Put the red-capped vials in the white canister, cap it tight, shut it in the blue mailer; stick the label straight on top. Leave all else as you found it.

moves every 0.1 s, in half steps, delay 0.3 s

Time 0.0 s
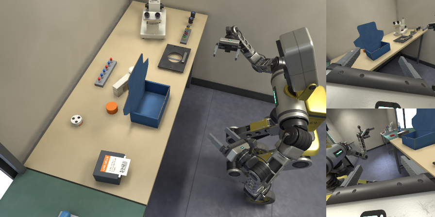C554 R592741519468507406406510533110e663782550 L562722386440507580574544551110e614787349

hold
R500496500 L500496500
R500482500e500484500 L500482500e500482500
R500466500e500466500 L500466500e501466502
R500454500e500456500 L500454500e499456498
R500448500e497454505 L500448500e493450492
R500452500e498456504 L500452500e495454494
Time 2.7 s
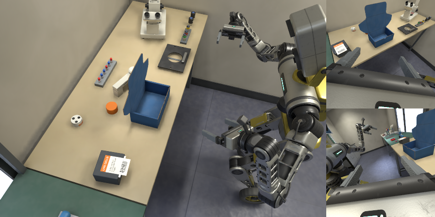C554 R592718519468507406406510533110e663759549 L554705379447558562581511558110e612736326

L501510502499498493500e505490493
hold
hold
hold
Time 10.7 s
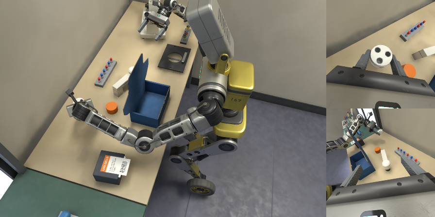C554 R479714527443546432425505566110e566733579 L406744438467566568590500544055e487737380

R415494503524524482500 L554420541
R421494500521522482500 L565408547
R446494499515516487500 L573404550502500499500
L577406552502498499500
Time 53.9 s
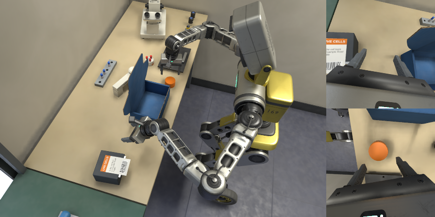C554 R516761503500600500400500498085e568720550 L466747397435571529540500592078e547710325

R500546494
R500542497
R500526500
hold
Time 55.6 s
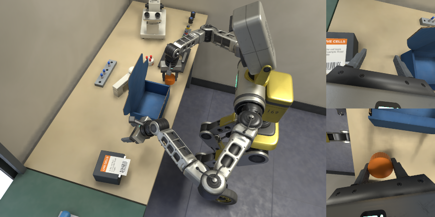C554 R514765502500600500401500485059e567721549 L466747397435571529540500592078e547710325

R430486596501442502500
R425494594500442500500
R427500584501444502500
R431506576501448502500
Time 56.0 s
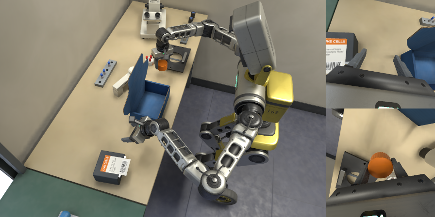C554 R500758521500600499416500446059e566716549 L466747397435571529540500592078e547710325

R437504565501456502500
R447498552503464500500
R459494538504472502500
R479496521
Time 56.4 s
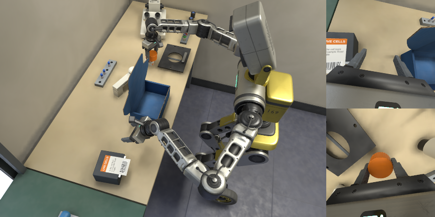C554 R486758538501600498441499419059e557711540 L466747397435571529540500592078e547710325

R492500507501496502500
hold
hold
hold
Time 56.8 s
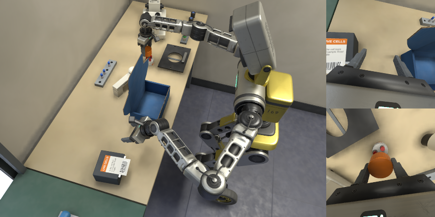C554 R481757543500600500452500412059e552708532 L466747397435571529540500592078e547710325

hold
hold
R515500487
R528502478
R527512482
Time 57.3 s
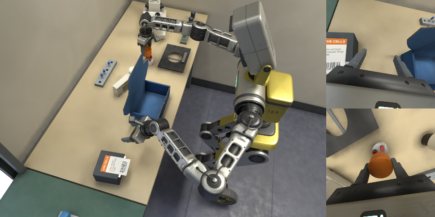C554 R480757543500600500452500412059e552708532 L466747397435571529540500592078e547710325

R516522488
R506528495
R502530499
R500528500
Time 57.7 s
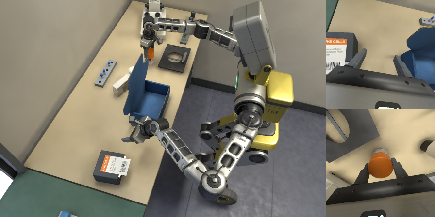C554 R485760539500600500452500412059e557712540 L466747397435571529540500592078e547710325

R500526500
R498520501
R500514500
R500512500
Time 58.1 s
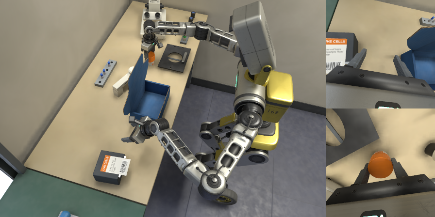C554 R486766539500600500452500412059e558715540 L466747397435571529540500592078e547710325

L498502501
hold
hold
R500512503
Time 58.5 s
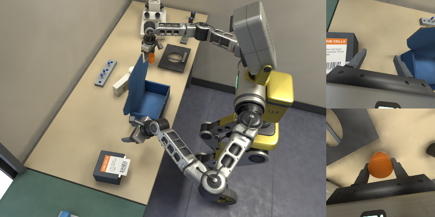C554 R485767539499600500452500412059e558715540 L466747397435571529540500592078e547710325

R498512504
R497512503
R496512498
R499512496
R503512495
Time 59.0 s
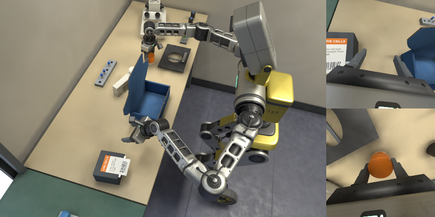C554 R485767539499600500452500412059e557715540 L466747397435571529540500592078e547710325

R506512495
R507512496
R508512501
R507512505
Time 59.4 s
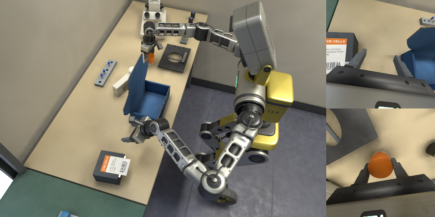C554 R485767539499600501452500412059e558715540 L466747397435571529540500592078e547710325

R505512506
R502512509
R501512504
R500512500
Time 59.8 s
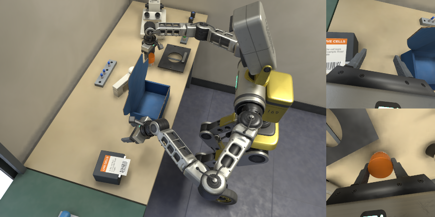C554 R486767539499600500452499412059e558715541 L466747397435571529540499592078e547710325

R499512498
hold
hold
R497512497
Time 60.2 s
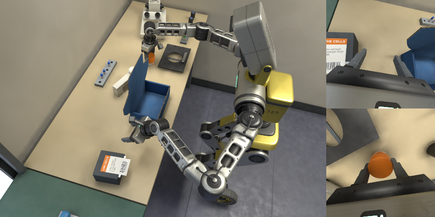C554 R485767539499600500452500412059e558715541 L466747397435571529540500592078e547710325

R495512497
R498512494
R503512495
R509512498
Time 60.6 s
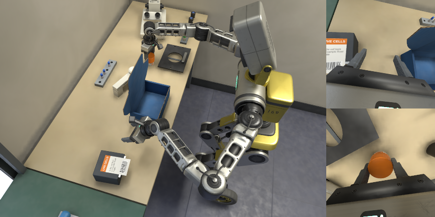C554 R485767539499600500452500412059e557715540 L466747397435571529540500592078e547710325

R511512501
R510512505
R507512508
R501512510
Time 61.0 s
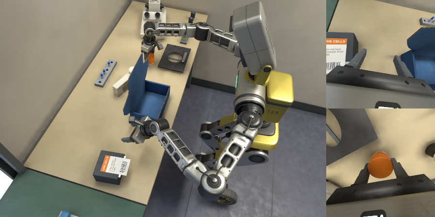C554 R485767539499600500452500412059e558715541 L466747397435571529540500592078e547710325

R498512510
R495512504
R494512502
R499512498
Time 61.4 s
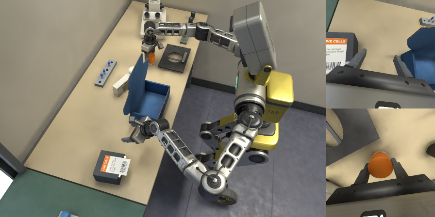C554 R486767540499600500452500412059e558715541 L466747397435571529540500592078e547710325

R503512497
R505512496
hold
hold
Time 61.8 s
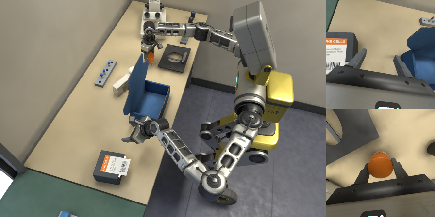C554 R485767540499600500452500412059e558715540 L466747397435571529540500592078e547710325

hold
R503502497
R503492497
R498480501
R496472501
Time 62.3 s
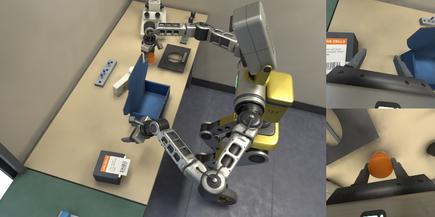C554 R485767539499600500452500412059e558715540 L466747397435571529540500592078e547710325

R497482500
hold
hold
hold
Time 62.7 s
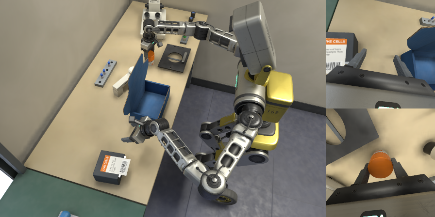C554 R485762539500600500452500412059e557713540 L466747397435571529540500592078e547710325

hold
R500504503
R500510506
R498518504
R498524501
R500522500
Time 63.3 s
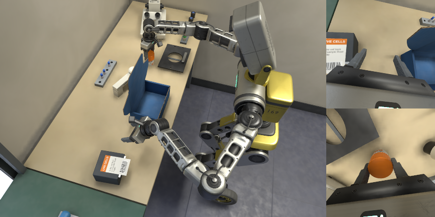C554 R485763540500600500452500412059e557713540 L466747397435571529540500592078e547710325

R500516500
R500508500
hold
hold
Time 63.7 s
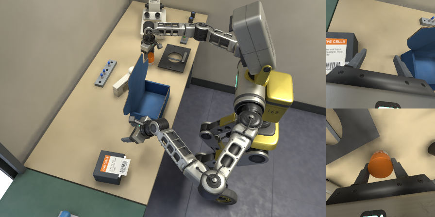C554 R485767540500600500452500412059e557715539 L466747397435571529540500592078e547710325

hold
R500506500500530500500
R500508500500562500500
R500508500500586500500
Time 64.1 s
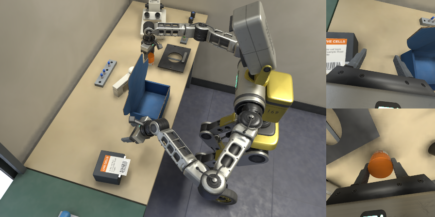C554 R485768540500600500452500412059e557715539 L466747397435571529540500592078e547710325

R500508500500600500500
R499508498500606500500
R499508498500608500500
R499508498500608500500
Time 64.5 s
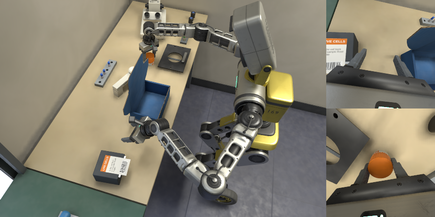C554 R485768540500600500411500454059e557716539 L466747397435571529540500592078e547710325

R500508500500608500500
R500508500500608500500
R500508500499610498500
R500508500499610498500
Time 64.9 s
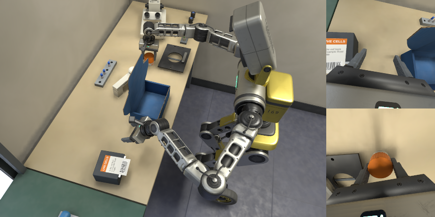C554 R485768540500600500402500522059e557716539 L466747397435571529540500592078e547710325

R500508500500608500500
R500508500500608500500
R501508502500608500500
R501508502500608500500
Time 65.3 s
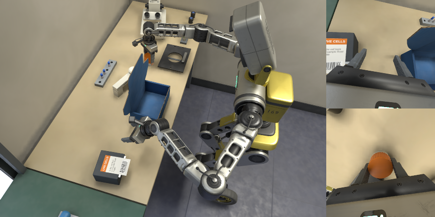C554 R485768540500600500458500591059e557717539 L466747397435571529540500592078e547710325

R501508502498608501500
R501510502499610498500
R500510500499610498500
R500510500500608500500
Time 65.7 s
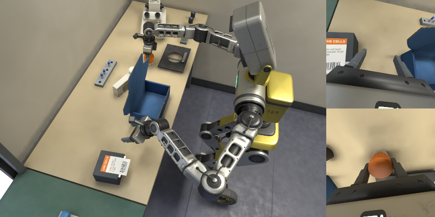C554 R485768540499600500536500593059e557717539 L466747397435571529540500592078e547710325

R501510502498608501500e500516500
R501510502498608501500
R501510502500608500500
R501510502499608498500
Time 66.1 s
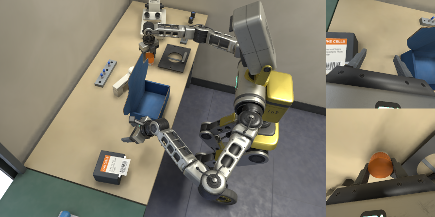C554 R485768540500600500592500538059e557719538 L466747397435571529540500592078e547710325

R501510502499602498500
R503510500500564500500
R503510500500524500500
hold
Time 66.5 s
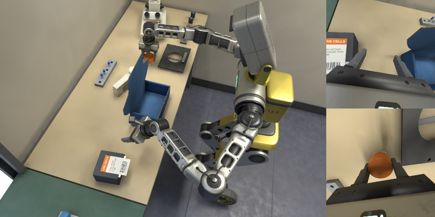C554 R484768540500600500595500470059e556720538 L466747397435571529540500592078e547710325

hold
R501486502 L512480484504516507500
R502464499500496500500 L529460467507532515503
R506450492500476500500 L541450456511538519500
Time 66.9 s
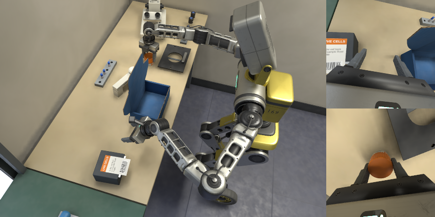C554 R485768540500600500588500452059e557720538 L466747397435571529540500592078e547710325

R511458488500456500500 L545454458514540522500
R517466483500436500500 L563474487517542522500
R525466473500418500500 L589496529518546521500
R531472468500410500500 L598514558520546517500
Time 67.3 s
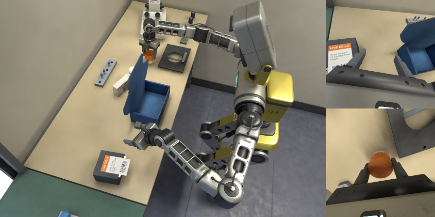C554 R486761539500600500593500464059e557717539 L473739390437561548560499580081e560709318

R531478465500412500500 L591524572522544516500
R529484464500414500500 L585528577520542514503
R532486464502414499500e516488518 L582528579522542513500
R534488463502412499500e514488517 L583528584525544510500e489510502
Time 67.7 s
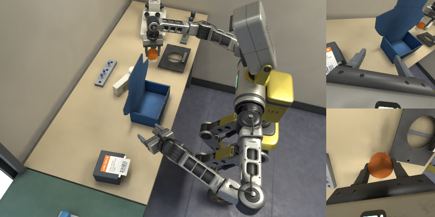C554 R492754532499600500595501532059e561716544 L494740399452541577585499553081e577708313

R534488460499408498500e514480517 L585530588526546509500e447512512
R534492457499406498500e513482515 L583530592525548507500e421506521
R534492457500406500500e510490512 L580530592525548505500e400508534
R534492457500406500500 L572526589527544503500e393518548
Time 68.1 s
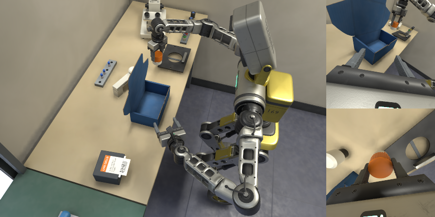C554 R499751524500600500554500584059e565713548 L512746417477523595597499523084e571710314

R534492457499404498500e507484508 L557518581524536500500e403524553
R534492457499404498500e507482505 L540510561518526500500
R534494457500406500500e503490503 L521506530508514501500
R533494456500406500500
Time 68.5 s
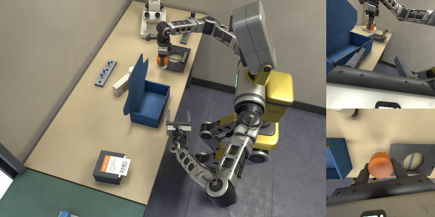C554 R506750514500600500485500599059e567710550 L528751436509503600600499491084e550714324

R532494454500404500500
R532496454500404500500
R532496454500404500500
R532496454499404498500e493480492 Le500498500
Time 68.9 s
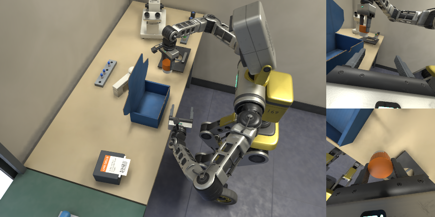C554 R514748504499600500423499564059e567709550 L531752439515500599599500485084e545716327

R530498452500406500500e491478492
R530496452500406500500e487490485
R529498451500404500500e484502485
R526498451502404499500e481502482
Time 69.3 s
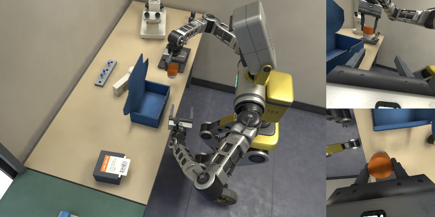C554 R520748495500600500400500506059e566708549 L531752439515500599599500485084e545716327

R523496451500406500500
R523500451500406500500 L500500500
R522500449500404500500e478486472
R519500449500404500500e479478473
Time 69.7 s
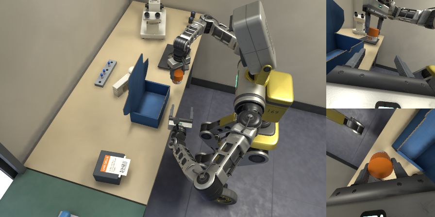C554 R526747483500600500427500432059e561707545 L531752439515500599599500485084e545716327

R515498447500406500500e475486466
R512498444500406500500e472496458
R508498445500404500500e472502456
R505496445500404500500e473502454
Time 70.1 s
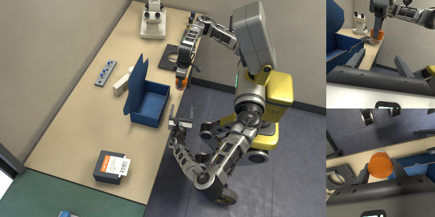C554 R530747472500600500491500400059e556704538 L531752439515500599599500485084e545715327

R505496445500406500500e475498453
R505496448500410500500
R506494455500420500500
R508496467500438500500
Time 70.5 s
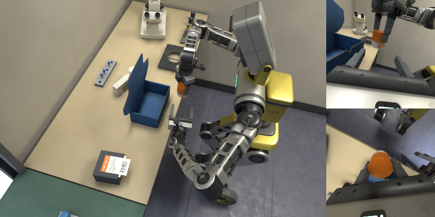C554 R532747459500600500559500419059e550704528 L531752439515500599599500485084e545716327

R504498483498468501500
hold
hold
hold
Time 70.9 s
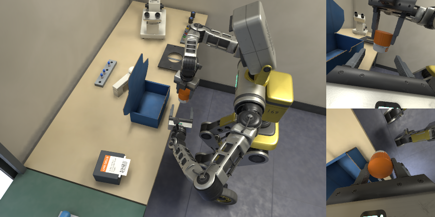C554 R533746452500600500588500453059e547704522 L531752439515500599599500485084e545716327

R500498500502500499500
L498500501
R500500500500500500500 L501500520
L506500543
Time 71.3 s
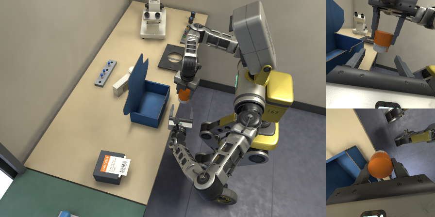C554 R533746452500600500588500453059e547704522 L531752439515500599599500485084e545716327

L508500552
L508502549
L507502544
L504500541
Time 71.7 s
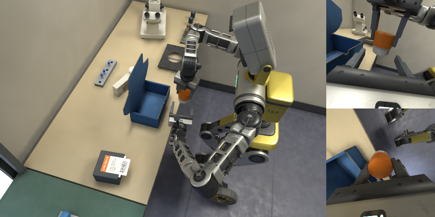C554 R533746452500600500588500453059e547704522 L532752447515500599599500485084e541718331

L502500527
hold
hold
L500500500500500500460
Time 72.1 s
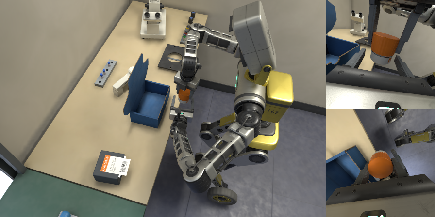C554 R533746452500600500588500453059e547704522 L533752455515500599599500485084e536722336

hold
hold
hold
hold
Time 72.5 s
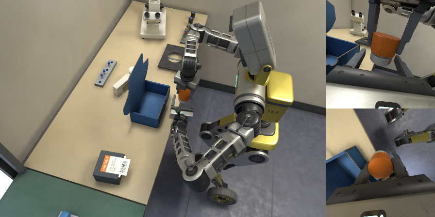C554 R532746452500600500588500453059e547704522 L533752455515500599599500485054e536722336

hold
hold
R502500499500528500500
R502500499500560500500
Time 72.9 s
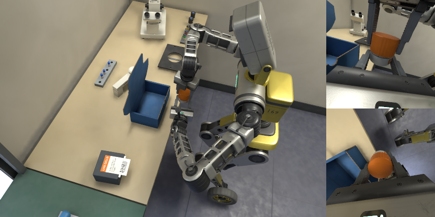C554 R532746452500600500588500453059e547704522 L533752455515500599599500485054e536722336

R503500500499582498500
R501500502499596498500
R500500500499602498500
R502500499500602497500
